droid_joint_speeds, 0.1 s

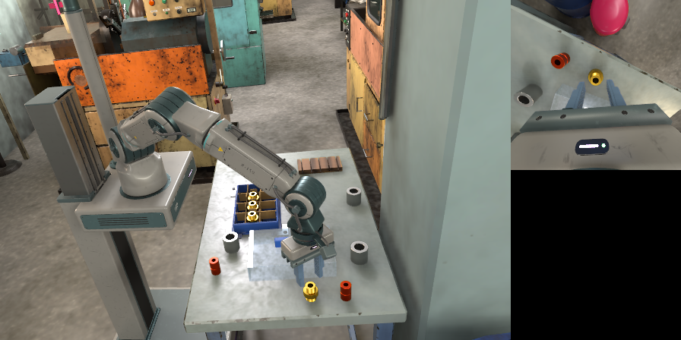R joints 49 56 23 67 -22 60 32, 580 -387 74, 0 0 -100, -83 -55 0, 41. Torso joints 567. Base. Camera 598 -1079 796, -14 84 -52, 99 9 -11

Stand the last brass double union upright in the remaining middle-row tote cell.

[0.00, 0.04, -0.01, 0.00, -0.01, -0.04, 0.00, 0.63, -0.001, 0.000, 0.000, 0.00]
